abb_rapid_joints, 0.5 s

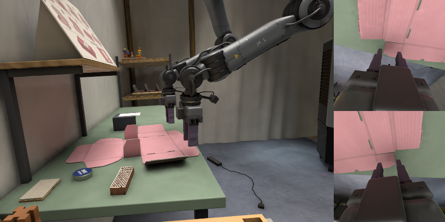R joints -24 0 -8 94 -6 -68 10, 254 -167 59, 1 10 -100, 5 -99 -9, 40. L joints -26 0 -11 95 -2 -66 15, 239 148 58, 2 -10 -99, 5 -99 10, 41. Torso joints 659. Base. Camera 396 766 268, -13 -98 -17, -99 14 -6
T_ROB_R: MoveAbsJ [-24.1,0.1,-7.6,93.7,-6.5,-68.3,10.2], vmax, fine, tool0;
T_ROB_R: g_MoveTo 40.1;
T_ROB_L: MoveAbsJ [-26.4,0.4,-11.3,94.9,-1.8,-66.4,14.9], vmax, fine, tool0;
T_ROB_L: g_MoveTo 40.6;
Set_torso [659.0];
Set_base [0.0,0.0,0.0];

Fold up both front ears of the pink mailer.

T_ROB_R: MoveAbsJ [-21.0,0.2,-7.7,83.4,-6.2,-61.9,9.8], vmax, fine, tool0;
T_ROB_L: MoveAbsJ [-23.2,-0.2,-11.1,84.5,-1.9,-60.1,14.6], vmax, fine, tool0;
T_ROB_L: g_MoveTo 40.3;
Set_base [-0.1,0.1,0.0];
